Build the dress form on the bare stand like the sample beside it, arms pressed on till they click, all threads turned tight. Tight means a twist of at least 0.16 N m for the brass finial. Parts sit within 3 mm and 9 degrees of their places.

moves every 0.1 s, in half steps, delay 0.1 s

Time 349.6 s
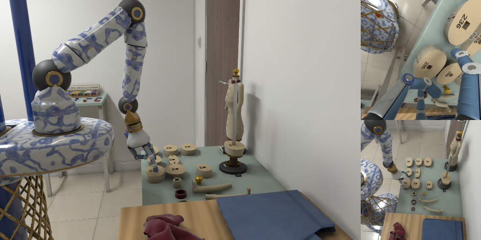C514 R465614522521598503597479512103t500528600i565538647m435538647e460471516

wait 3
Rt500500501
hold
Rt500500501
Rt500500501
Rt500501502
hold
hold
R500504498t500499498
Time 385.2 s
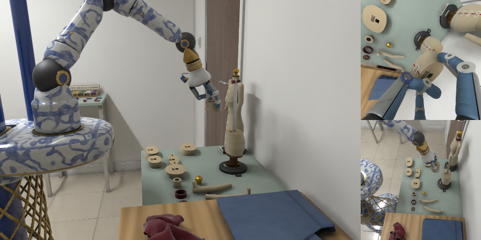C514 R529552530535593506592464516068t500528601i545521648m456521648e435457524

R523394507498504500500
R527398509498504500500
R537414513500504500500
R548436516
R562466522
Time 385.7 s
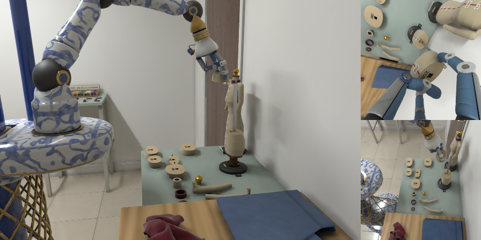C514 R537526533535594504593465513069t500528601i545521648m456521648e433455523

R565494526
R560508524
R546510518
R525506507
R510502503
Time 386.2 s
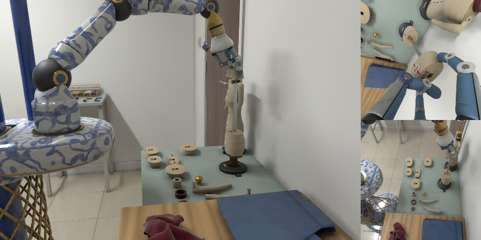C514 R551525538535594504593465513069t500528601i545521648m456521648e448465525

hold
hold
R500500500500502498500
R498502500501502494500
R498506500501502492500
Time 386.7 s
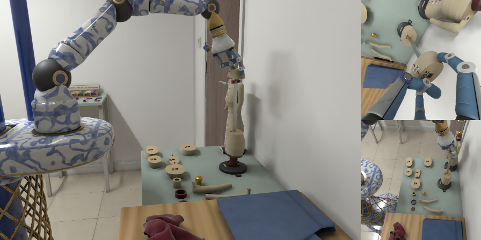C514 R552526539536593504592464512069t500528601i545521648m456521648e448466525

R498508502501502492500
R500510502501502494500
R500510500
R500510500
R500510500e499508508
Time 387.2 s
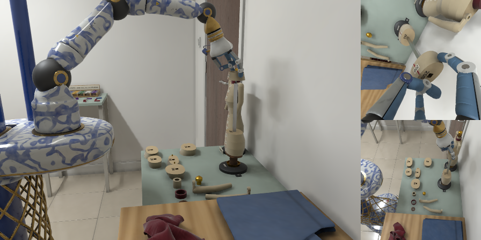C514 R552528539541591504591459511069t500528601i545521648m456521648e445464526

R498510500
R498510500
R500508500
R500510500
R500510500
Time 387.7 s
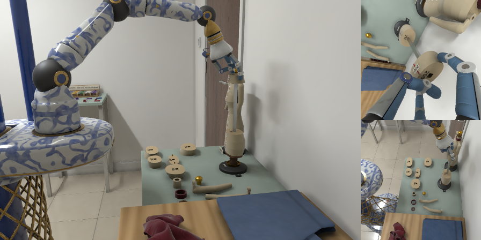C514 R552531539541591504591459511069t500528601i545521648m456521648e445465527

R500510500
R500508498
R500510498
R500510500
R500510500
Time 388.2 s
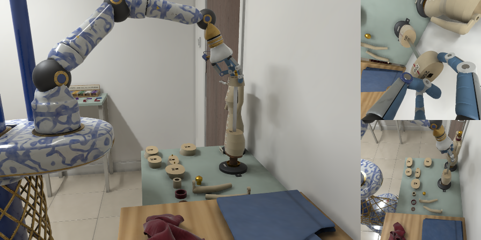C514 R552534539541591504591459511069t500528601i545521648m456521648e445466528

R500508500
R500506498
hold
hold
hold
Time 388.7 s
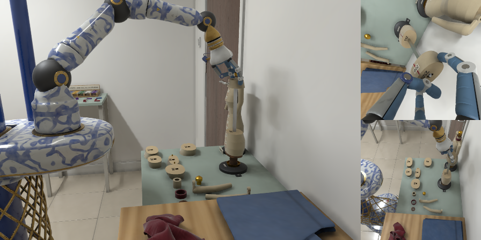C514 R552535539541591504591459511068t500528601i545520648m456520648e446466528

R498516500500500496500
R498536500501500492500
R498554500499500490500
R500564500500500488500
R500570500502500486500
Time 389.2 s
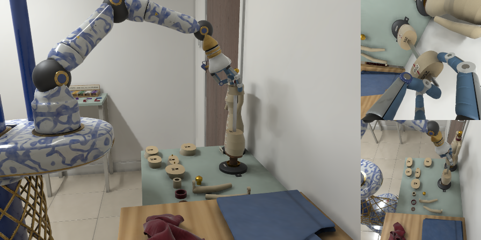C514 R552544539546589504588454511068t500528601i545520648m456520648e444466529

R498574498502502484500
R498576498502502486500
R500578500501500492500t500500502
R500576498500500496500
R498574498
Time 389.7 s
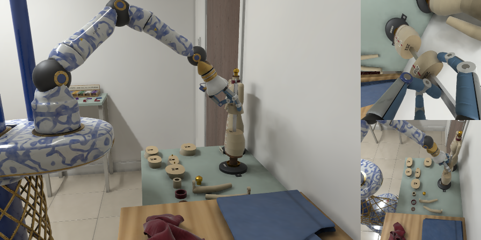C514 R552562539555584505583445510068t500528601i545520648m456520648e446469531

R500568500
R500560498e524526503
R500544500
R500534500
R500526498
